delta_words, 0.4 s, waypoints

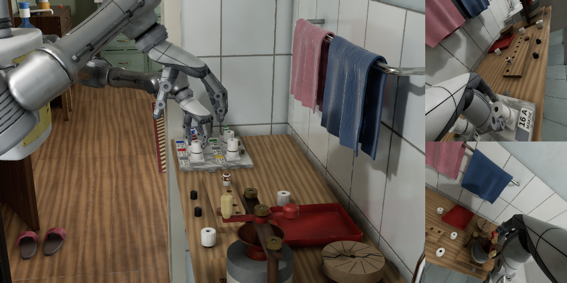R -48 323 1033, 0 100 0, 100 0 -4, 104, tips 9 -10 133, 25 112 135, 7 113 135, -11 113 131. L -50 635 1689, 0 100 0, -83 0 56, 21, tips 14 -22 135, 16 -72 136, 7 -46 80, -11 -44 71. Base. Camera 1492, 0 35 94, 100 0 0

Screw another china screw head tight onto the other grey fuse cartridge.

R away 1 tipaway 0 L left 1 down 1 away 3 cw 7 close 19t501484497i502514496m500499498r500500498 B501501500
